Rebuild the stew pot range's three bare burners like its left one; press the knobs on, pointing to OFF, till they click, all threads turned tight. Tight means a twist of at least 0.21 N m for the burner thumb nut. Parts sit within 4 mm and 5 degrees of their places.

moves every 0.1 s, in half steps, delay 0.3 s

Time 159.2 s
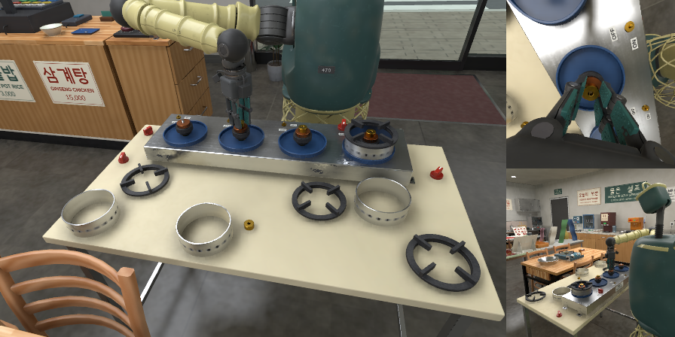C539 R481629473500600500578500562025e389560548

R500500502500586502500
R500500502500600502500e500498500
R502500502500604502500
R502500502500604502500
R502500502500602502500e502494500
R502500502500602502500
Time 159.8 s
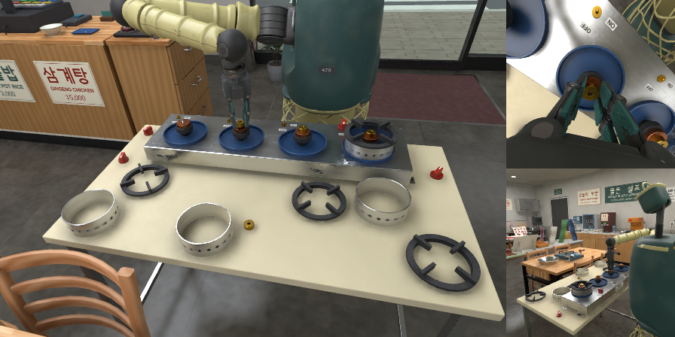C539 R481629473500600500600500506025e389560548

R502500502500604502500
R502500502500604502500e502494498
R502500502500604502500
R502500502502602500500
R502500500502602500500e502492500
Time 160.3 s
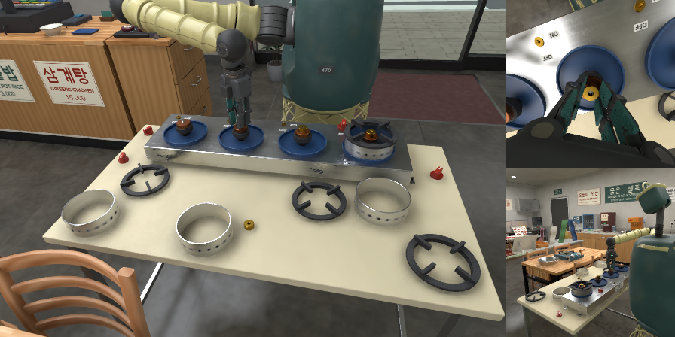C539 R481629473500600499560499420025e389558549

R502500500500602502500
R502500500500602502500e504492498
R502500500500602500500
R502500500500602500500e502492500
R502500500500602502500
